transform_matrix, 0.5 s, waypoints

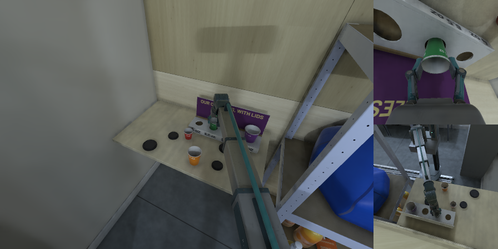R 859 421 97, 31 16 -94, -46 89 0, 57. Camera 31 208 783, 68 34 -65, 45 -89 0
matrix: -0.832 -0.461 0.309 0.859 -0.432 0.887 0.162 0.421 -0.349 0.002 -0.937 0.097; gripper: 0.057

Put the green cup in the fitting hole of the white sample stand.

matrix: -0.832 -0.461 0.309 0.858 -0.432 0.887 0.162 0.421 -0.349 0.002 -0.937 0.079; gripper: 0.086
